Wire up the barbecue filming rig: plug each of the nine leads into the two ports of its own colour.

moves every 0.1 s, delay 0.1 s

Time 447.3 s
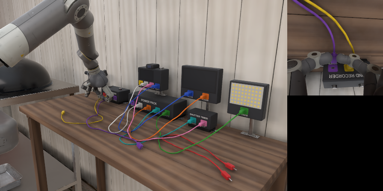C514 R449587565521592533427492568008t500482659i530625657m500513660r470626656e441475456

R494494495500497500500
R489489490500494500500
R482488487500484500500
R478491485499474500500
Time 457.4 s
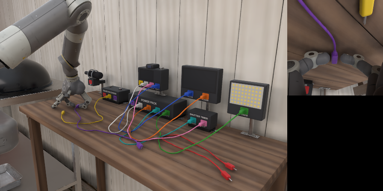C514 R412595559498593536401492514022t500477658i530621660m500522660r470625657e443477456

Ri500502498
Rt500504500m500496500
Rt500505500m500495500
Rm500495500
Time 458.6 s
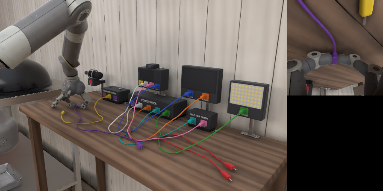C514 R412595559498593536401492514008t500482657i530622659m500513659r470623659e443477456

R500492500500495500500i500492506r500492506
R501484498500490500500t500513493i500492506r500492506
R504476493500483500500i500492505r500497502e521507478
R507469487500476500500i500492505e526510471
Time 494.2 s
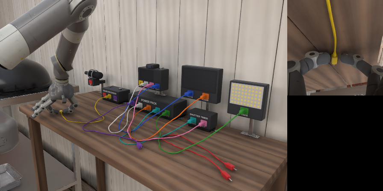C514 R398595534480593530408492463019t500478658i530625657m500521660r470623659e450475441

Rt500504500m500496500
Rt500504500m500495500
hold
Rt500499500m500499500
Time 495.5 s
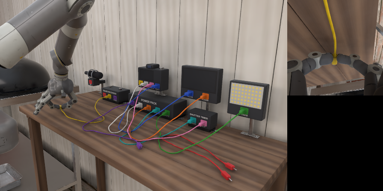C514 R398587534480593530408492463006t500484657i530609668m500513659r470606671e449472437

Ri500493504r500494503
R500500500t500511494i500493504m500482490
Ri500509496r500509494
Ri500519488r500523483
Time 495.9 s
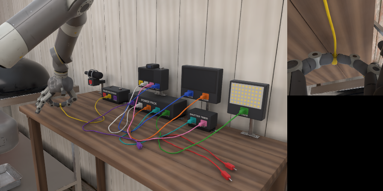C514 R398586534480593530408492463006t500484657i530601672m500513659r470601674e449472437

Ri500521485r500523483
Ri500516487r500516488
hold
hold
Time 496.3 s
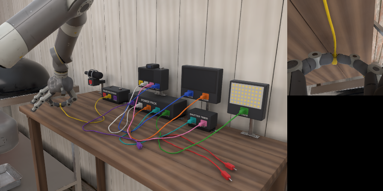C514 R398586534480593530408492463006t500484657i530622659m500513659r470624657e449472437

hold
hold
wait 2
R501487504500501500500
R502472507501503499500
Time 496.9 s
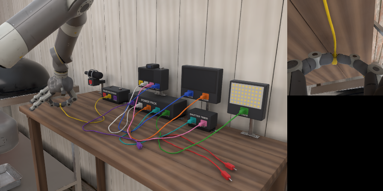C514 R398586535480593530407492463006t500484657i530626655m500513659r470626656e449472437

R506459510502509497500
R511451511502515494500
R518450510501518493500
R525452508501518493500e470472485
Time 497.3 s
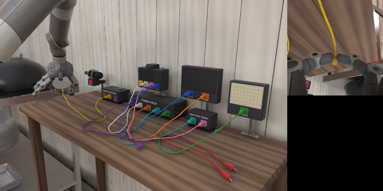C514 R402567539491593535402499479006t500484657i530626655m500513659r470626656e441461432

R532455506501518493500
R538460504500518493500
R543467501500517493500
R548476499499517493500
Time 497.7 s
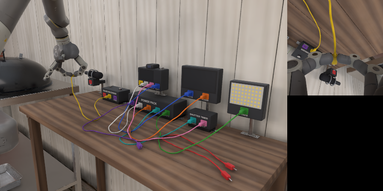C514 R418547541511593535401509507006t500484657i530626655m500513659r470626656e428450426

R553488497499518493500
R554498495498518493500
R554506491498518493500e499501509
R553510487498518493500e502503509
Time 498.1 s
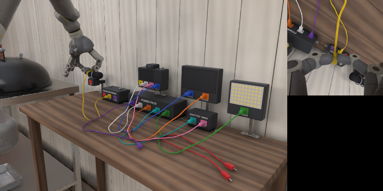C514 R442543539529592528407519533006t500484657i530626655m500513659r470626656e422447426

R551512481497518493500e501503508
R549512477496517493500e501503507
R546512472496517493500e503503506
R544514472496517494500
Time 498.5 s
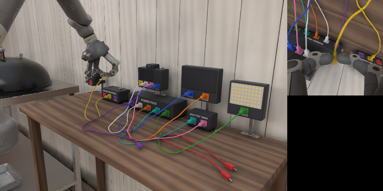C514 R462547531541590516420528553006t500484657i530626655m500513659r470626656e423448429

R542521487497512496500
R539527506498507497500
R530522516
R518512517
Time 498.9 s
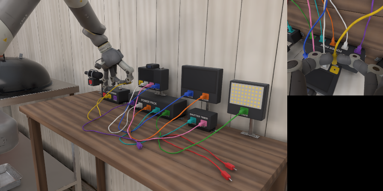C514 R483557526549587502434535566006t500484657i530626655m500513659r470626656e430454435

R508504510
hold
hold
hold
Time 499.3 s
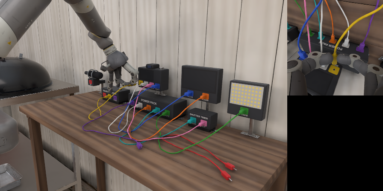C514 R486559529549587503434536566006t500484657i530626655m500513659r470626656e433458439

R504500505
R509500510500499499500
R509501511
R506500508e506508505
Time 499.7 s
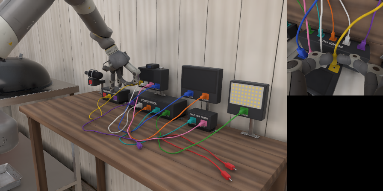C514 R489559532550587503433536565006t500484657i530626655m500513659r470626656e434459441

R505499505
R506500504
R505500505
R505500506
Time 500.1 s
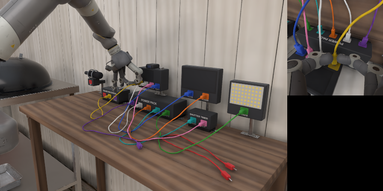C514 R491559535550587503433536565006t500484657i530626655m500513659r470626656e436462443

R506500506
R506502506500499500500
R507502507
R507501507
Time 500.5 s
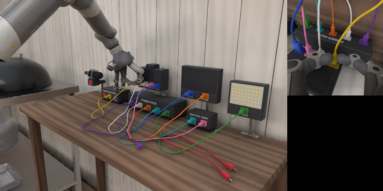C514 R493559537550587503433536565006t500484657i530626655m500513659r470626656e437464445

R506501506
R505502505
R503501503
R502500501
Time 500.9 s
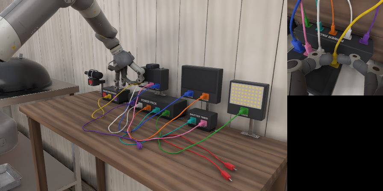C514 R493559537550586503433536565007t500483657i530626655m500513659r470626656e437465445

hold
hold
R501500501t500508496m500486493
R499499499t500503499m500495498
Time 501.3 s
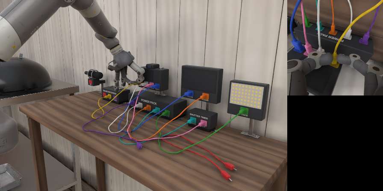C514 R493559537550586504433536565006t500483657i530626655m500513659r470626656e437464445

R492494493t500499500m500501500
R484488484500500501500t500498500m500502500
R477482472502498505500t500496500m500503500e489476467
R474479464504496509500t500497500i500499500m500504500e485471454
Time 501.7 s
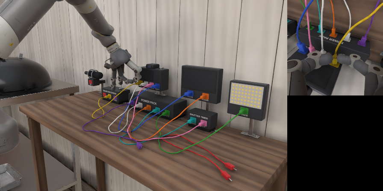C514 R488555532549587504432535564009t500482657i530626655m500514659r470626656e434460441

R481485462504494510500t500498500i500499501m500503500r500499501e483475454
R488494465503491510500i500499501m500502501
R493500467502490510500t500499501
R496502466502490510500m500501501
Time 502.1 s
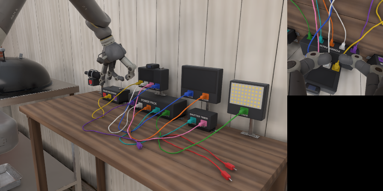C514 R480550517536592514421522558014t500480657i530626656m500518660r470626656e428450422

R499506464502489511500
R502510463502488511500
R506513460501487512500e520514456
R508515452500485514500e528523451
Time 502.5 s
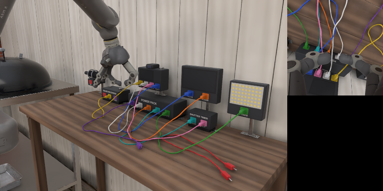C514 R479553501518596522410507543016t500479658i530625656m500518660r470625657e428449405

R510518446499483515500
R512519445498482513500
R513519447497481509500
R515519448495481504500
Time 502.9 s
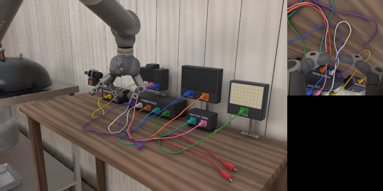C514 R483561478494597522402490518016t500479658i530625656m500518660r470625657e438459385

R518521448494481502500
R520523450494482501500
R521526452494483500500
R521530454495485499500e509516488
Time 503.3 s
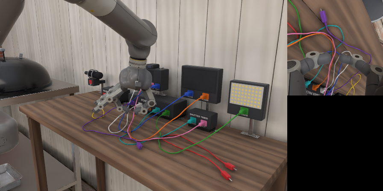C514 R491570455487598512401488491016t500479658i530625656m500518660r470625657e442466375

R517532465496489499500e511517490
R509530483
R502521497
R499510501
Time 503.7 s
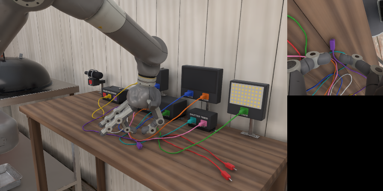C514 R496583443486599506403487478016t500479658i530625656m500518660r470625657e446473371

hold
hold
hold
R501506499t500497500m500503500
R501513498
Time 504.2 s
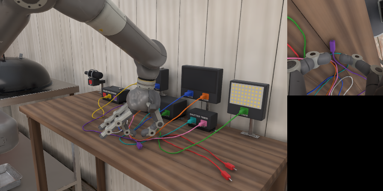C514 R496585443486599506403488478016t500479658i530625656m500518660r470625657e447474372

R501516499m500503500
R500516500
R500514500
R500510500
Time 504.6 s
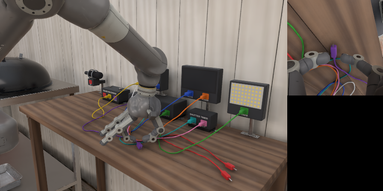C514 R496591442486599506403488479022t500477658i530625656m500521660r470625657e450477372

R499505500
hold
R500500500
hold
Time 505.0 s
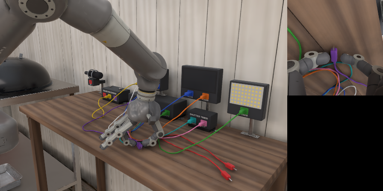C514 R496594443486599506403488478022t500476658i530625656m500522660r470625657e451478372

Rt500505500m500496500
Rt500506500m500495500
Rt500506500m500495500
Rt500504500m500495500
Rt500503500m500495500
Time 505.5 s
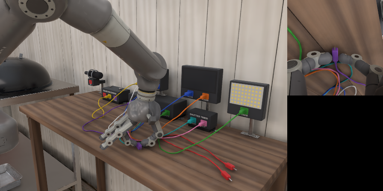C514 R496594443486599506403488478012t500482658i530625656m500517660r470625657e451478372

Rt500498500m500499500
Rt500503497i500496503m500492495r500498502
Rt500509494i500493506m500484490r500494505
R500499500t500513491i500493506m500479486r500491508
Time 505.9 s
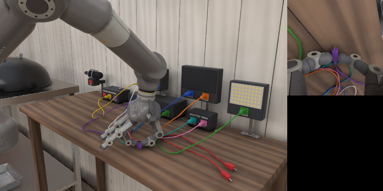C514 R496594443486599506403488478009t500482658i530623658m500514659r470624657e451478372

R500495500i500492506m500481488r500492507
R500490500t500513493i500492506m500479488r500492506
R500482500i500492506r500492506
R500476500i500492505r500494504
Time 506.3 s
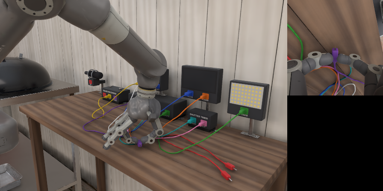C514 R496591442486599506403488479007t500484656i530614666m500513659r470613667e450477372

R500483500i500492505r500498501e494495498
Ri500492505m500479487
Ri500492505
Ri500492504
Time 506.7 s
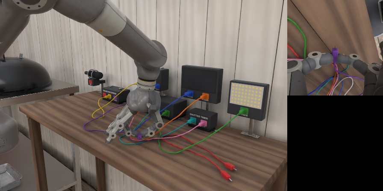C514 R496585442486599506403488479006t500484656i530604672m500513659r470604673e447474371

hold
Ri500495502r500505497e503508493
Re506517486
Re507520484
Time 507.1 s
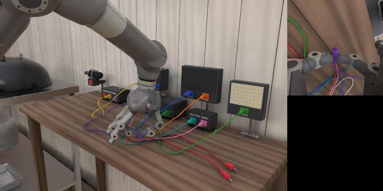C514 R496585443486599506403488478006t500484656i530597675m500513659r470605673e448476370

Re507521485
Re507523485
Re506523486
Re506523487
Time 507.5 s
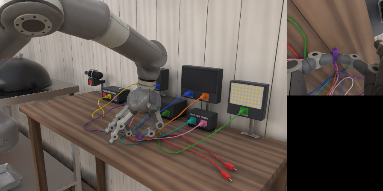C514 R496585442486599506403488478006t500484656i530596676m500513659r470608670e451485363

Re506524488
Re506525490
R497498499500502500500e503520490
R488489497500509500500e494506487
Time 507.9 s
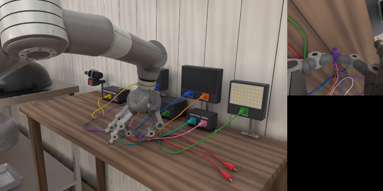C514 R496585442486599506403488479006t500484656i530596676m500513659r470608670e453496358

R477479495499516500500e484492483
R465469496498524500500e478483483
R457465501497531501500e476479484
R453467507496533501500e480480490
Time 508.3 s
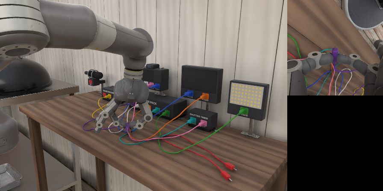C514 R484574441489599508401488509006t500484656i530596676m500513659r470608670e447494350

R452470515496534502500e486483497
R454474522497534503500e493485505
R455478526497533503500e499486510
R457482528497532503500e504487515
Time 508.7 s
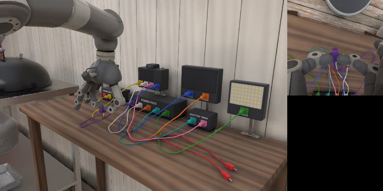C514 R464562449491599508419488558006t500484656i530596676m500513659r470608670e440486349

R457485530498532504500e507489518
R458488531499532504500e509490520
R459491531499530504500e509490522
R460493532500529504500e509489525
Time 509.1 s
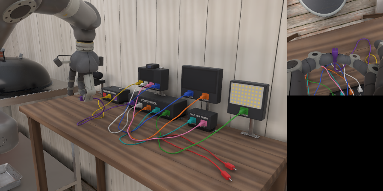C514 R445556462492599508458489590006t500484656i530596676m500513659r470608670e442480356

R460496534501529503500e508488528
R461498534501529501500e507485532
R463502534501528500500
R465503536501526500500
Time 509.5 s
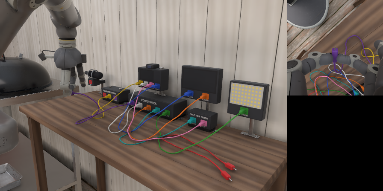C514 R428554476495599511502489599006t500484656i530596676m500513659r470608670e445473369

R466506538501525499500
R467508540500526497500
R471509538501523496500
R477510534502519495500
